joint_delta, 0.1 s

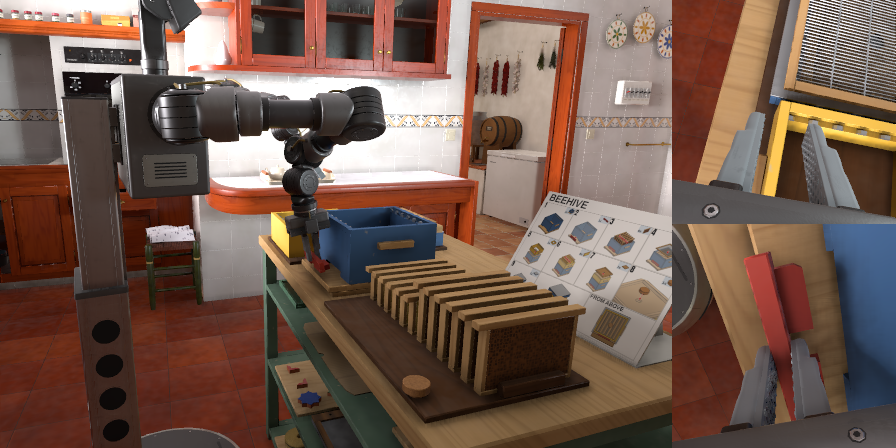R joints 94 17 -119 127 -70 -23 -65, 408 -157 77, 17 -2 -98, 98 -12 17, 13. L joints 104 44 -108 111 -58 -25 -35, 629 267 236, 61 -8 -79, -13 -99 0, 30. Torso joints 825. Base. Camera -128 -1323 470, 45 86 -23, 89 -46 1

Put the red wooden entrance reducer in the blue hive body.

R490505498483506495481487 L500499500499500500500500 B500500500
